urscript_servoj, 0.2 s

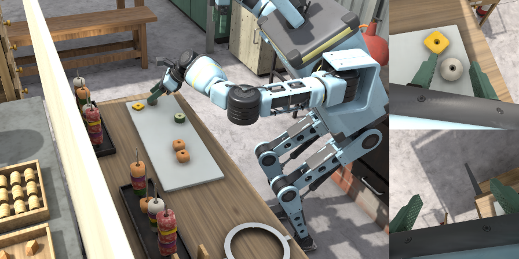R joints 152 53 -75 122 -55 110 -102, 363 -231 236, 0 0 -100, 0 100 0, 110. L joints 122 12 -88 89 -133 70 67, 654 -43 52, 67 -21 -71, -29 -96 1, 52. Torso joints 279. Base. Camera 771 1260 848, -17 -79 -59, -98 20 2
servoj([2.6573, 0.9318, -1.3155, 2.1351, -0.9559, 1.9220, -1.7871]) # right
rq_move(0) # right
servoj([2.1259, 0.2160, -1.5424, 1.5610, -2.3284, 1.2149, 1.1757]) # left
rq_move(134) # left
set_torso([0.279])
set_base([0.000, 0.000, 0.0000])

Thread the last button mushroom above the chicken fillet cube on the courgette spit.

servoj([2.1158, 0.2164, -1.5477, 1.5606, -2.3403, 1.2086, 1.1806]) # left
set_base([0.000, 0.000, 0.0002])
